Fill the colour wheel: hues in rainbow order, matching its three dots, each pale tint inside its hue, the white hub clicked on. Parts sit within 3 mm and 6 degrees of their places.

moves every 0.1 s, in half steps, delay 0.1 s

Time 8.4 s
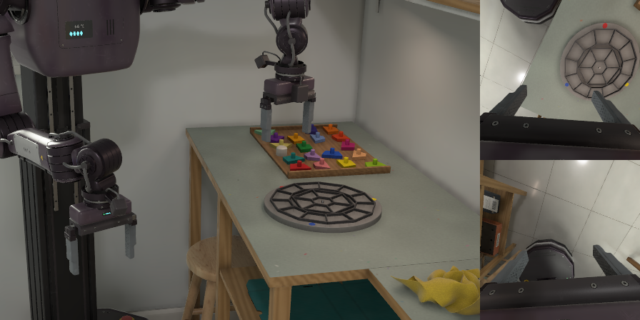C518 R436659572500600500420500441110e376614638 L530612636500600500579500561110e528530708

L515522586500478498500e495490570
L516526599500474500460e492508586
L518532609500470500460e486526595
L520534613500468500461
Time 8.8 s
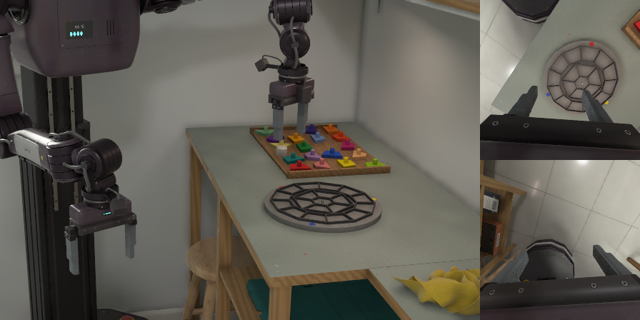C518 R436659572500600500420500441110e376614638 L534617654500600500568500574067e527529725

L518532613500468500500
L517532615502470500500
L519532615502470500500
L520532613500468498500
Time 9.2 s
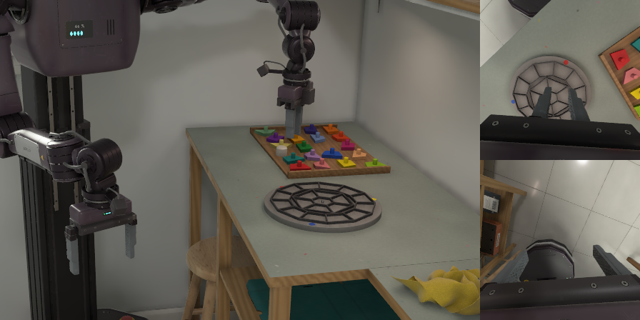C518 R436659572500600500420500441110e376614638 L539625680500600500548500588028e520539749

L520532613500468498500e446522571
L518532611502470500500e450496560
L519532607502470500500e454482548
L518538591500472498500e465484534
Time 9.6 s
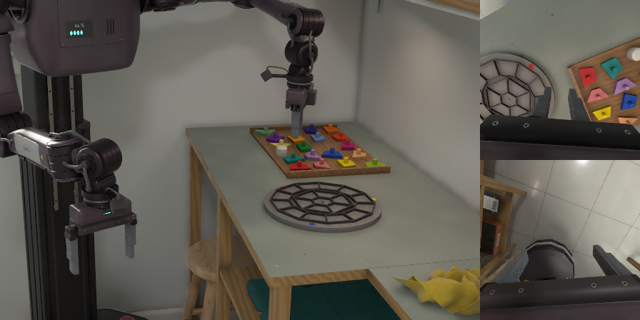C518 R436659572500600500420500441110e376614638 L544632705499600500525500597028e507544766

L513544574500476498500e478492518
L507550550500482500500e493500505
L505552529500486500500
L501544514
